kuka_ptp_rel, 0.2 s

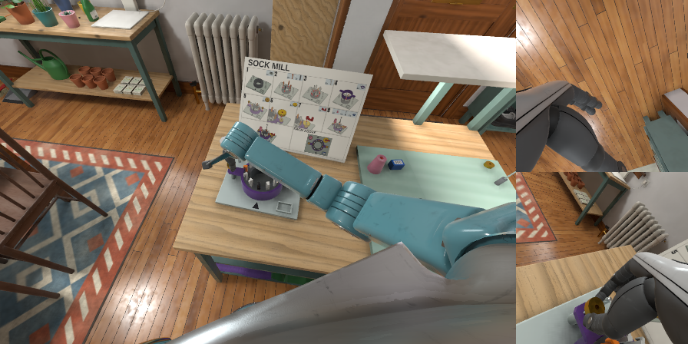R joints 36 10 -40 83 3 -74 43, 554 -102 870, -1 1 -100, 100 -6 -1, 12, tips 16 27 124, 15 63 125, 6 45 62. L joints -44 15 -2 64 2 -54 1, -259 381 640, -95 20 -25, -27 -9 96, 96, tips 15 12 123, 21 -106 124, 4 -106 125. Torso joints 380. Base. Head -21 54. Camera 113 -26 1427, 55 -21 -81, -36 -93 0

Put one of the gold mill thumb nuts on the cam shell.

R: PTP_REL {A1 -0.10, A2 -0.05, A3 -0.04, A4 -0.47, A5 -0.10, A6 0.51, A7 0.05}
R: GRIP(0.0)
